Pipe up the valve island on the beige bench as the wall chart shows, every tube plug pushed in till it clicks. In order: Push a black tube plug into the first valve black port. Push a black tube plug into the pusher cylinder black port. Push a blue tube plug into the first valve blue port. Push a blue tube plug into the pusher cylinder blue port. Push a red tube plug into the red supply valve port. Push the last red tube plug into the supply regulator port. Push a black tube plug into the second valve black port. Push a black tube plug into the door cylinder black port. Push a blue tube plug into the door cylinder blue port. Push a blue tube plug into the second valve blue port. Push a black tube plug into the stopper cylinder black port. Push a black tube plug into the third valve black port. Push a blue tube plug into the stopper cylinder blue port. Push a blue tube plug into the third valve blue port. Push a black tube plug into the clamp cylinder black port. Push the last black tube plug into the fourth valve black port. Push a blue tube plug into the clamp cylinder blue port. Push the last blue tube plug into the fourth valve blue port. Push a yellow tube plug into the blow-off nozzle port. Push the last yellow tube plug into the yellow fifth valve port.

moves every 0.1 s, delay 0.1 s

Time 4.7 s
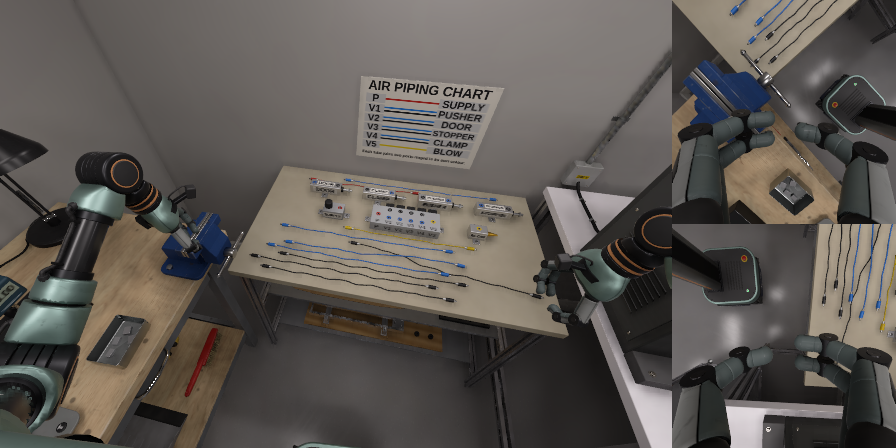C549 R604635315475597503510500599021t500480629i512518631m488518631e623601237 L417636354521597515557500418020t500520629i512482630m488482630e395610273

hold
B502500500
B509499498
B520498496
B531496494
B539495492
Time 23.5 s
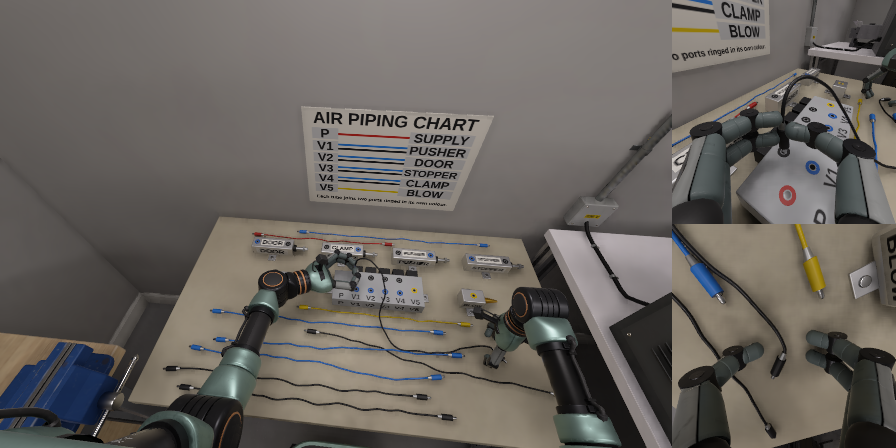C549 R597689312500600501550499587058t500462640i512537642m488538642e589629233 L514670358589520541542500409003t500510629i512490630m488489631e451631261

R501502497t500490498m500515501
R500497497t500497498m500508501
R500490498t500506501i500503500m500502500
R500485499t500508503i500493500m500493500
R499488499i500488500m500488500
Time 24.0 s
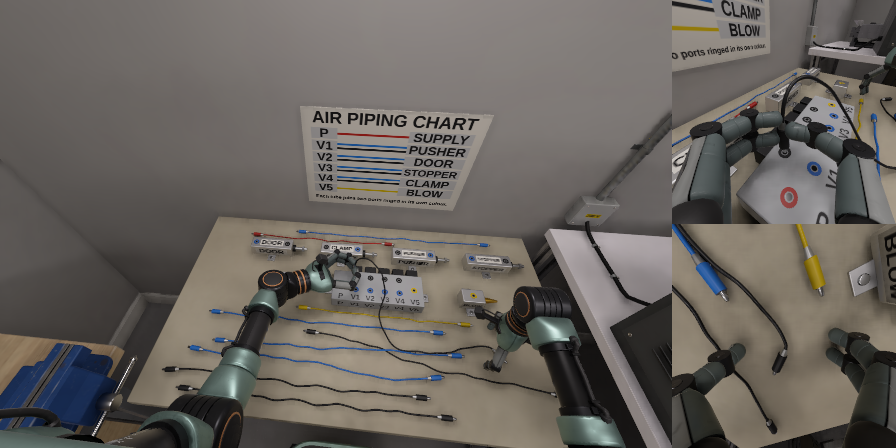C549 R597687310500600500550500587085t500453639i512555643m488554643e589628231 L514670358589521541542500409003t500510629i512490630m488489631e450631260

Ri500488500m500489500
Rm500492500
Ri500496500
hold
hold
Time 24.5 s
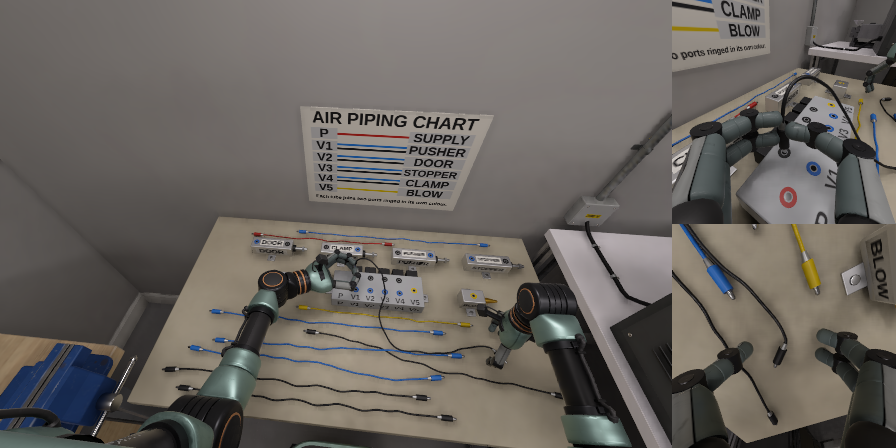C549 R597685310500600500550500587067t500457642i512542643m488541643e590628231 L514670358589520541542500409003t500510629i512490630m488489631e451631260

hold
R498498499
hold
R499499499
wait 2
Rt500499503i500508502m500509502
Rt500500503i500506502m500507502
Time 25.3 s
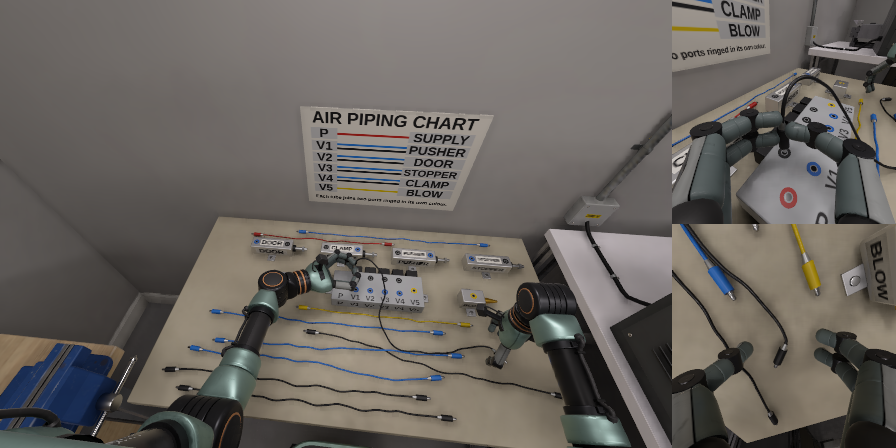C549 R596685310500600500550500587067t500458642i512542643m488541643e590628231 L514670358589520541542500409003t500510629i512490630m488489631e451631260

Rt500499503i500508502m500508502
Rt500496503i500507502m500507502
Rt500495502i500507501m500507501
Rt500493502i500507501m500508501
Rt500493502i500507501m500508501
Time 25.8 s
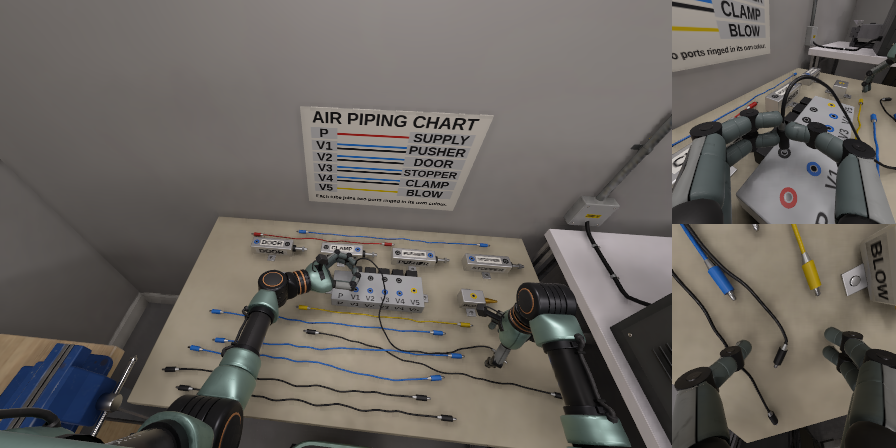C549 R596685310500600500550500587086t500452647i512554646m488555646e590628231 L514670358589520541542500409003t500510629i512490630m488489631e451631260

Rt500492501i500507501m500507501
Rt500492500i500507500m500507500
Rt500491500i500507500m500508500
Rt500492500i500507500m500508500
Rt500493500i500507500m500508499
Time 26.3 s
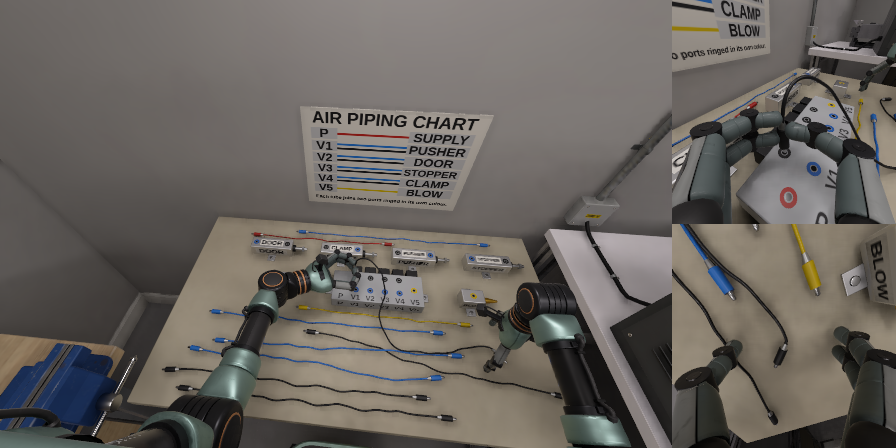C549 R596685310500600500550500587108t500440648i512565647m488566647e590628231 L514670358589520541542500409003t500510629i512490630m488489631e451631260

Rt500493499i500507499m500508498
R499495499t500492498i500508498m500508497
R499490499t500492498i500508498m500508498
R500485499t500492498i500507498
R500481499t500492497i500505498m500503499
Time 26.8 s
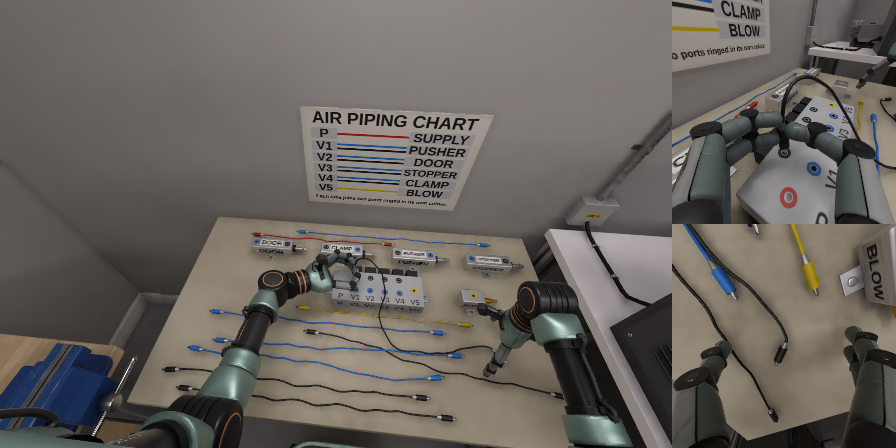C549 R596682310500600500550500587126t500429646i512577645m488579644e591627231 L514670358589520541542500409003t500510629i512490630m488489631e451631260

R499476499t500491497i500503499
R499471500
R499468500
R499467499
R499470498
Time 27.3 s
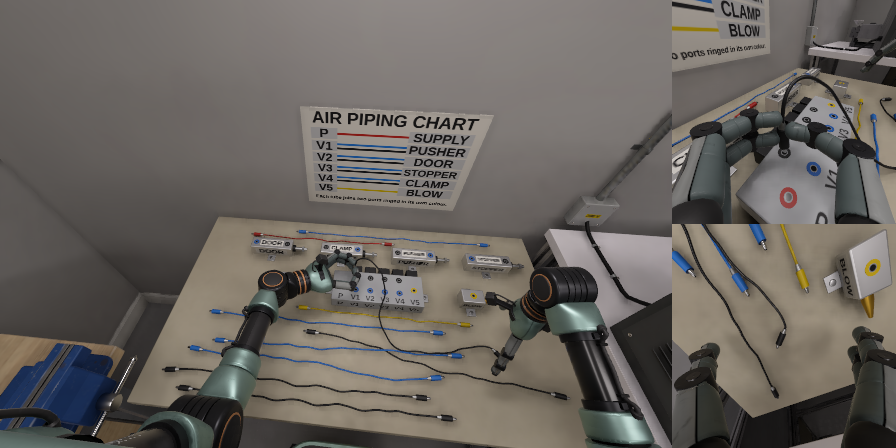C549 R596668311500600500550500587126t500418642i512581644m488580644e597624233 L514670358589520541542500409003t500510629i512490630m488489631e451631260

R499476499500500500500
R500486499
hold
hold
hold
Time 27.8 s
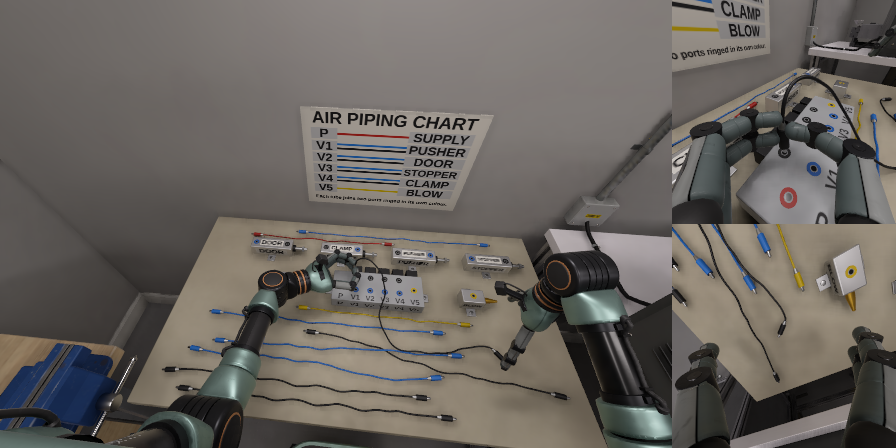C549 R596659310500600500550500587126t500418642i512581644m488580644e600623234 L514670358589520541542500409003t500510629i512490630m488489631e451631260

Rt500515503i500485503m500485503
Rt500518503i500481503m500482503
Rt500516502m500483502
Rt500509500i500488500m500487500
Rt500506500i500488500m500488500
Ri500488500m500488500
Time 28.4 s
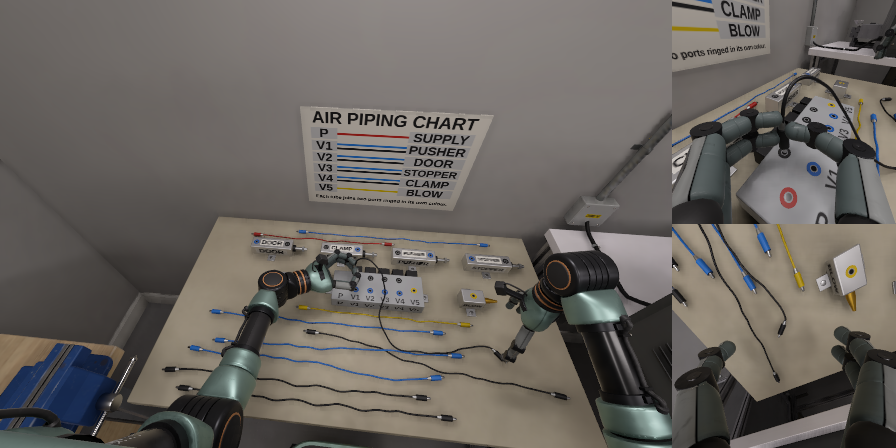C549 R596660310500600500550500587104t500438646i512559647m488559646e600623234 L514670358589520541542500409003t500510629i512490630m488489631e451631260

Rt500504500i500488500m500487500
Rt500505500i500488497m500487496
Rt500508500i500488492m500488491
Rt500510500i500487487m500486485
Rt500511499i500488487m500489488
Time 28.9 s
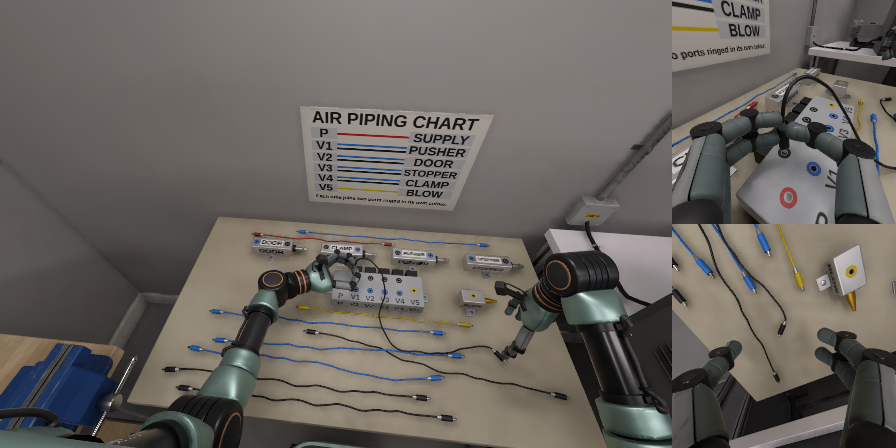C549 R596660310500600500550500587076t500446646i512539642m488538641e600623234 L514670358589520541542500409003t500510629i512490630m488489631e451631260

Rt500510495i500489491m500490492
Rt500510492i500490496m500490498
Rt500510488i500491499m500489499
Rt500512488i500495500m500495500
Rt500510492i500495500m500495500
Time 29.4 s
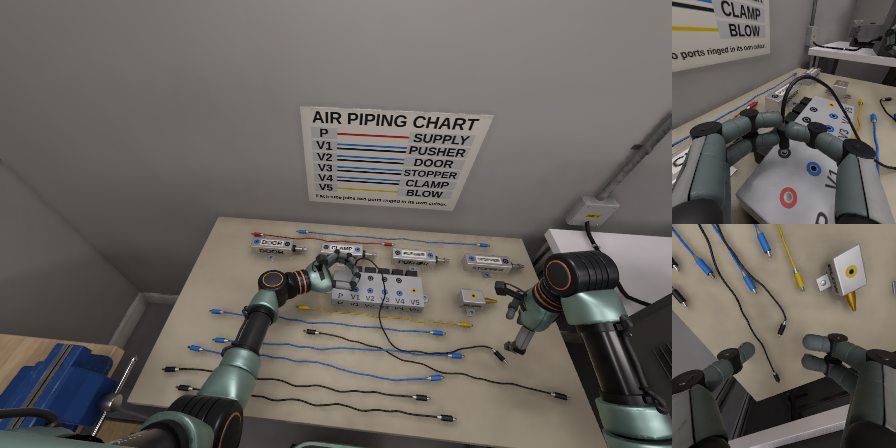C549 R596660310500600500550500587040t500465634i512523631m488521631e600623234 L514670358589520541542500409003t500510629i512490630m488489631e451631260

Rt500508496i500496500
Rt500506499
Rt500505500
Rt500503500
Rt500505498i500497498m500497498
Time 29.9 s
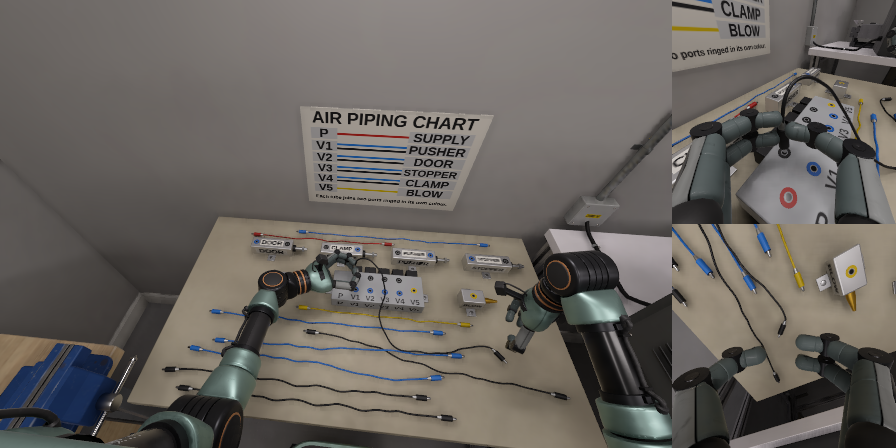C549 R596660310500600500550500587027t500475630i512519631m488519631e600623234 L514670358589520541542500409003t500510629i512490630m488489631e451631260

Rt500504500i500499500m500499500
Rt500504499i500497499m500498499
Rt500507497i500495498m500495498
R500495497501499501500t500502500i500501500m500501500 L500493499
R501489492502498502500t500500501m500502501 L500484499
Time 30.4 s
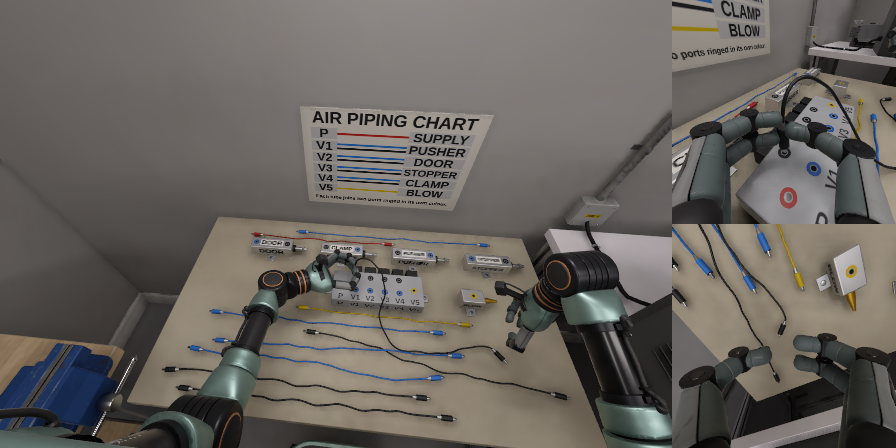C549 R596659310499600501549500587015t500482627i512515629m488515629e601622233 L514669358589521541542500409003t500510629i512490630m488489631e451631259

R502483485502497503500 L499476499
R502478479502495505500i500502501m500502501 L499472498
R499479475502496504500 L499481498499501500500
R494486473500499500500 L499507499
R491494474498502497500 L499526500
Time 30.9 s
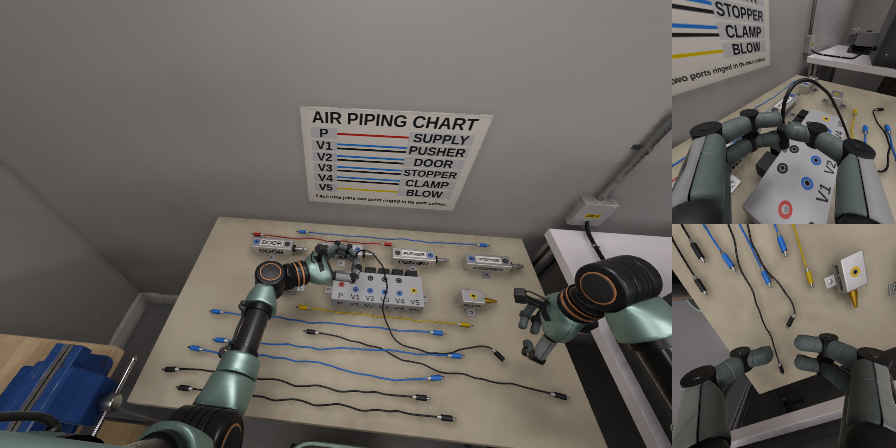C549 R596650301495600504544499590021t500481629i512518630m488518630e620606222 L514660358589521540541500409003t500510629i512490630m488489631e450631258

R493499481497505496500 L498526500
R496500487498505496500 L498518500
R498500493499503498500 L499508499
hold
hold
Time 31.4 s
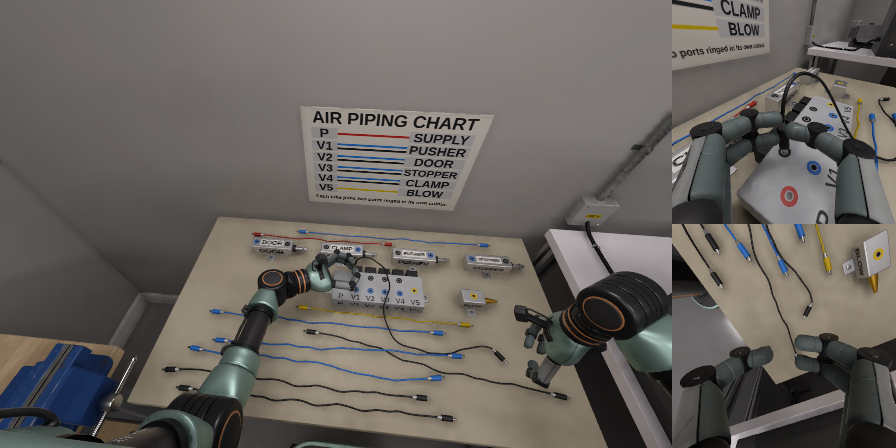C549 R594650293500600501550499587021t500481629i512518630m488518630e620605219 L514670358589521540541500409003t500510629i512490630m488489631e450630260

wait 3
L499499499
hold
hold
L503502502
L507505504
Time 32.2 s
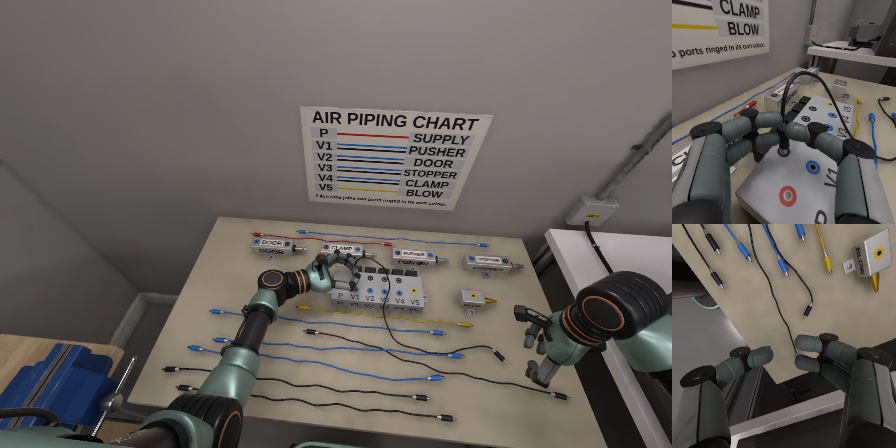C549 R594650293500600501550499587021t500481629i512518630m488518630e620605219 L514671358589521540541500409003t500510629i512490630m488489631e451630261

L505505503
L501505501
L499505499
L498504498
L497503497
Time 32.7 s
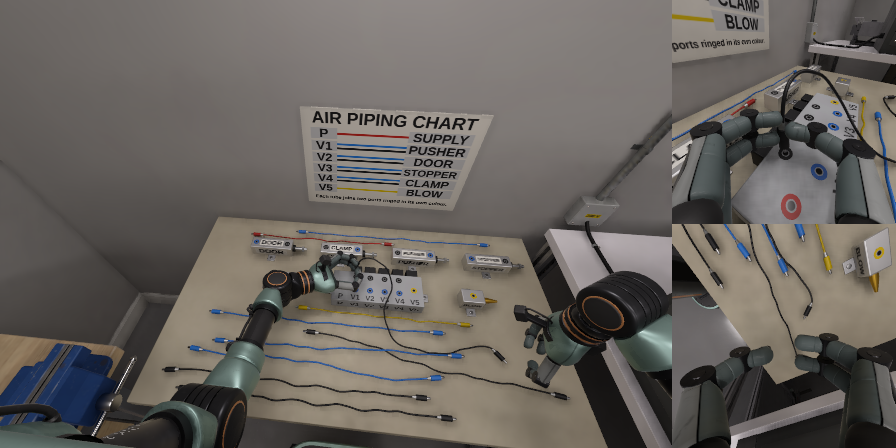C549 R594650293500600501550499587021t500481629i512518630m488518630e620605219 L516674359589521540541499409003t500510629i512490630m488489631e451629264

L496503495
L495503494
L495505493t500487491i500511494m500513493
L496505494t500485489i500512493m500514491
Lt500483488i500513492m500516490
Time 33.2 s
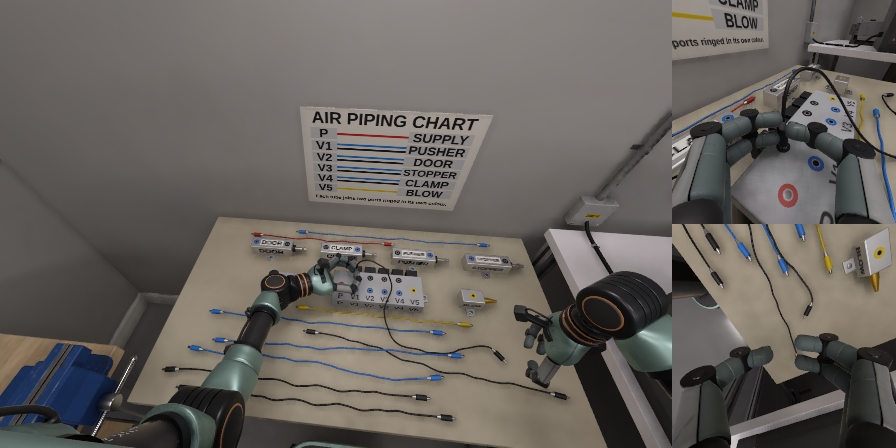C549 R594650293500600501550499587021t500481629i512518630m488518630e620605219 L514675358589520540541500409003t500510629i512491630m488488632e450630263

hold
Li500513493
hold
L498506496
L499508496
L499510496
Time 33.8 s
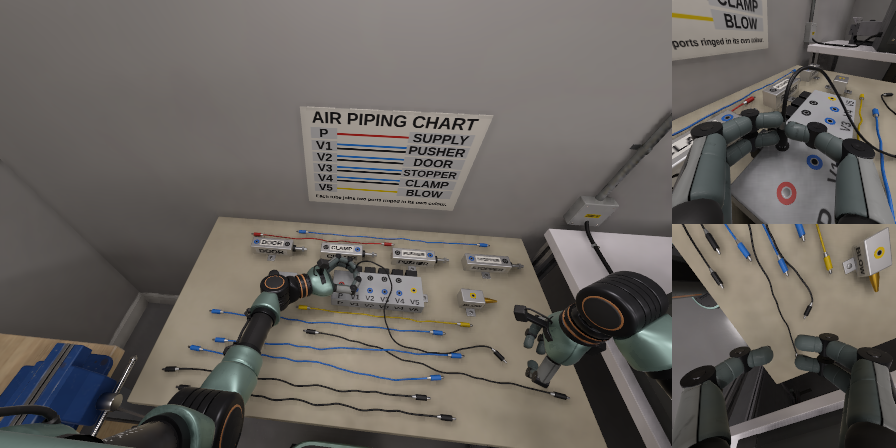C549 R594650293500600501550499587021t500481629i512518630m488518630e620605219 L515675358589520540541500409003t500510630i512491630m488488632e451630263

L498512496
L499513496
L499514496
hold
hold
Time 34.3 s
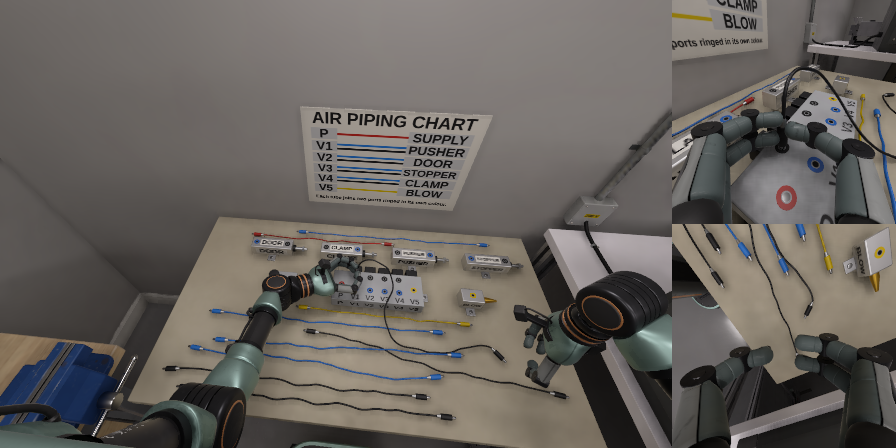C549 R594650294500600501550499587021t500481629i512518630m488518630e620606220 L515676359589520540541501409003t500510630i512491630m488488632e451629265

L497510496
hold
hold
L495505495
L494502494
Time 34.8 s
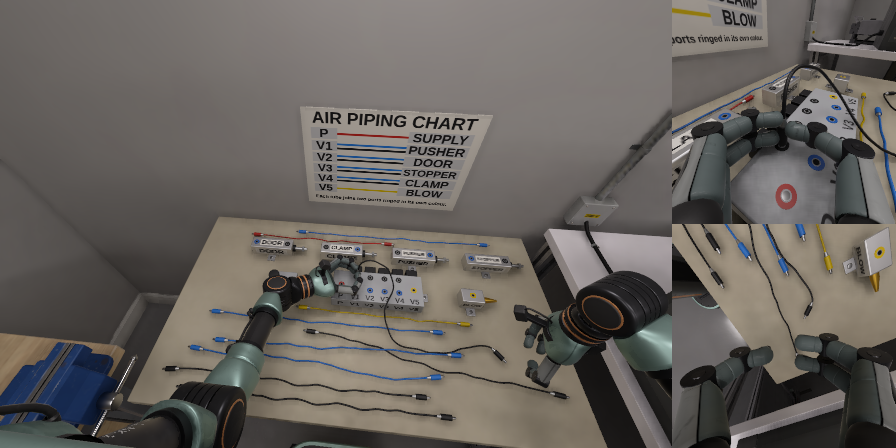C549 R594650294500600501550499587021t500481629i512518630m488518630e620606220 L515676358589520540541500409003t500510630i512491630m488488632e451629264

L495504494
L496507495
L496509495
L496511495
L497512496
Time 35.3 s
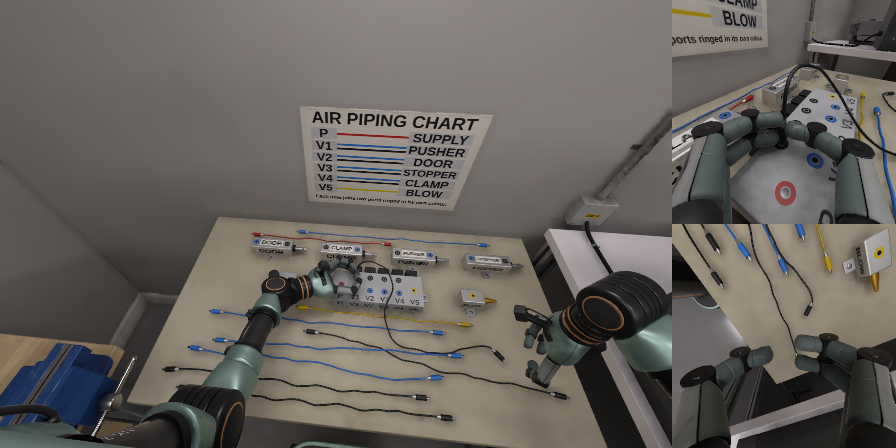C549 R594650293500600501550499587021t500481629i512518630m488518630e620605219 L515676358589519540541501409003t500510630i512491630m488488632e451629264

L498511497
hold
hold
hold
Lt500483487i500514492
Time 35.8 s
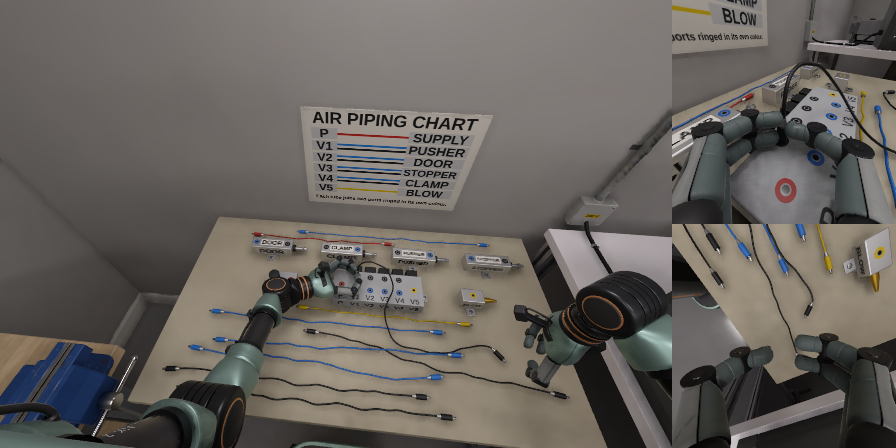C549 R595650294500600501550499587021t500481629i512518630m488518630e620606220 L515677358590520540541500409003t500510630i512491630m488488632e451629265

Lt500489491i500509494m500512492
Lt500501497i500499498m500502496
Lt500509499i500492500m500495498
Lt500510500i500491501m500493499
Lt500510501i500490501m500493500
L498506497t500504500i500490502m500494500
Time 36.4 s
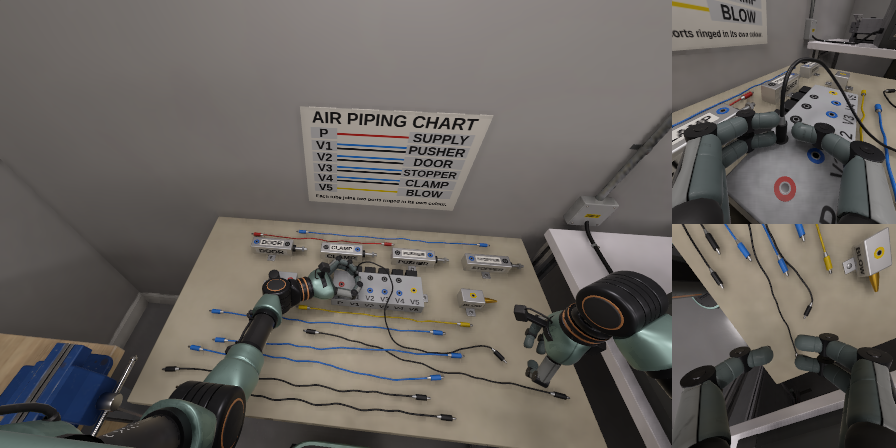C549 R594650294500600501550499587021t500481629i512518630m488518630e620606220 L515678357589520540541500409018t500519629i512485629m488483630e451629265

Lt500501500i500494501
L496504498i500500501m500496501
L487498494
L479489490m500496502
R498497499 L478471489
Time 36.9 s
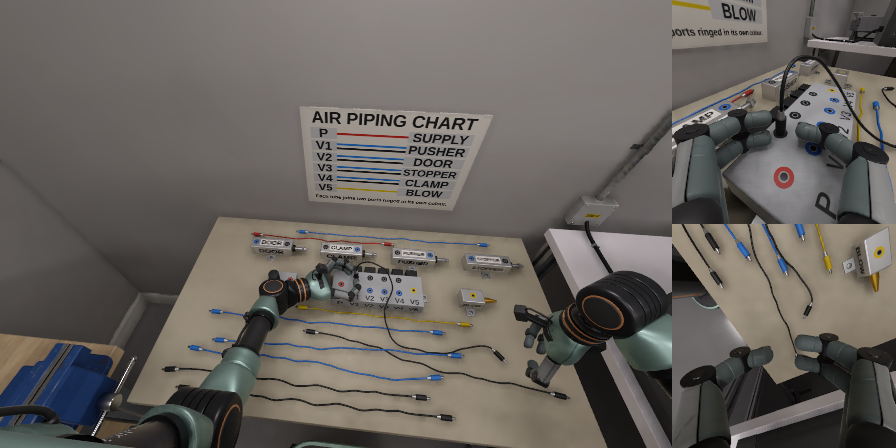C549 R594650293500600500550500587021t500481629i512518630m488518630e620605219 L511677355589521540541500409023t500520629i512481631m488479630e448631260

R499496498500500500500 L480454491m500501500
L489450494501500498500m500503500
R500498498 L496454497501500497500
L499467499502500495500
R499498500 L499482500503500494500
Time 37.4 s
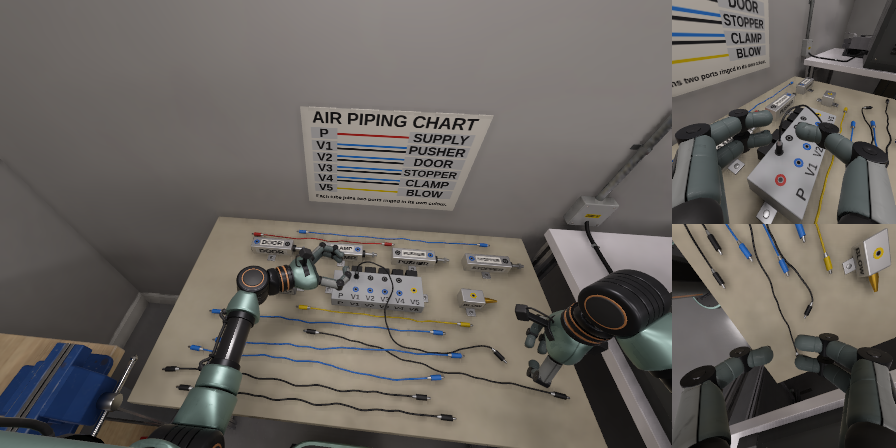C549 R594649293500600500550500587021t500481629i512518630m488518630e621604219 L506654353590517541541500409022t500520629i512481631m488481631e445633251

L499493500502500495500
hold
L499498499501500499500
hold
hold
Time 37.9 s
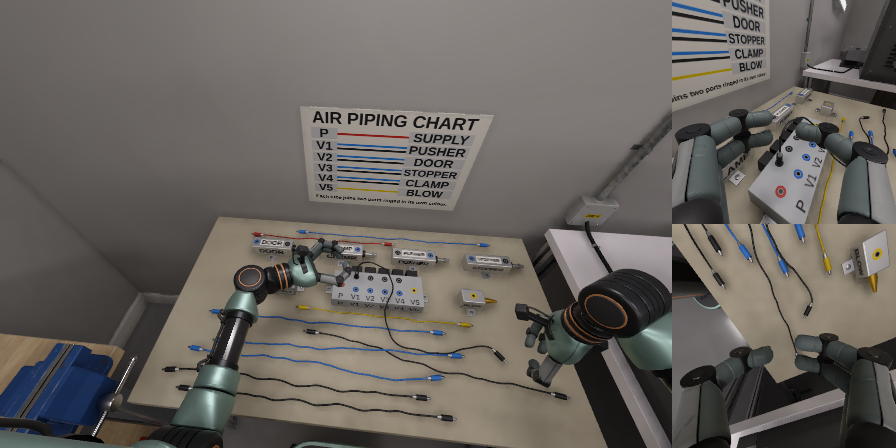C549 R594649293500600500550500587021t500481629i512518630m488518630e621604219 L506651353590513541541500409022t500520629i512481631m488481631e444633250

B501494501
B501486503
B501483504
B501489502
hold
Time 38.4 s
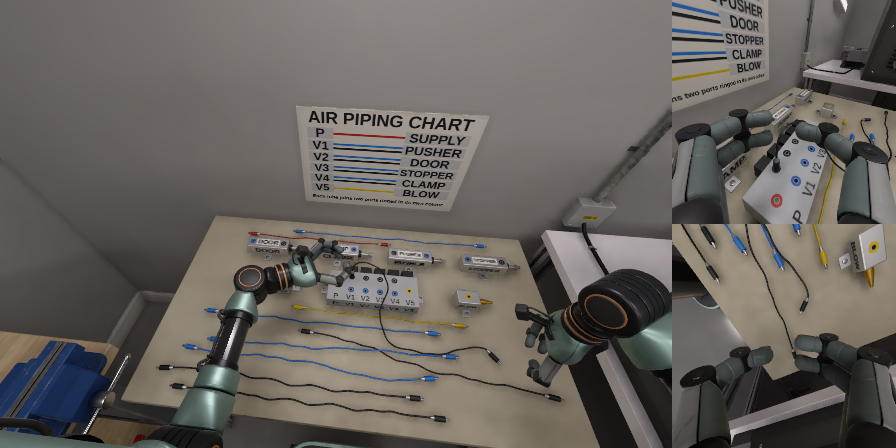C549 R593649293499600500550500587021t500481629i512518630m488518630e618604220 L505652353590513541541500409022t500520629i512481631m488481631e442633250

R496498499
hold
L497500499
hold
hold
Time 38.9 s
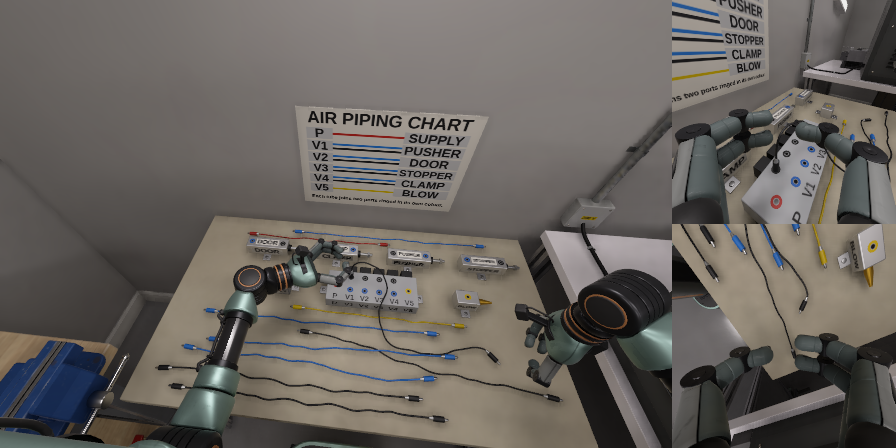C549 R595649293500600500550500587021t500481629i512518630m488518630e622604219 L506652353590512541541500409022t500520629i512481631m488481631e445633250

hold
L499499499
hold
R498499500
R499500507501504502500 L499498499
